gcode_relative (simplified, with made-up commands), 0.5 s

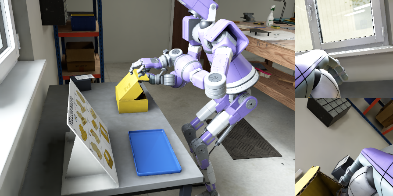R 502 -82 112, 94 33 -12, 34 -94 8, 0, tips 15 38 124, 21 52 126, 6 51 124, -10 43 56. L 521 152 226, 62 -28 -74, -77 -40 -49, 43, tips 15 -18 124, 23 -76 125, 7 -76 125, -10 -40 66. Base. Camera 728 1490 655, -18 -90 -39, -98 19 2

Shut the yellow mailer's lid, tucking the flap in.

T1 M100 (thumb) -1.1 -0.1 0.8
T1 M100 (index) 0.3 1.4 0.5
T2 G91 G1 X-14.1 Y-107.6 Z23.2 A21.4 B10.8 C-8.7 S43.0
